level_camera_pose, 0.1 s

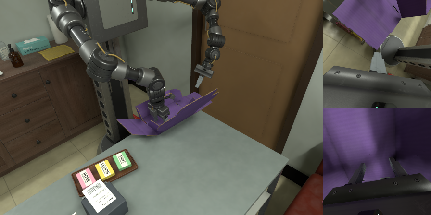R -43 813 931, 7 100 7, 68 0 -73, 68. L 184 794 1242, -43 83 -34, -86 -27 44, 0. Base. Camera 1609, -3 61 79, 100 5 0
R489703483507600507568500427068 L546699560457583466414473544000 B500500500

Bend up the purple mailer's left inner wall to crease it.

R489705483508599507568500427068 L548709561455582464411465530000
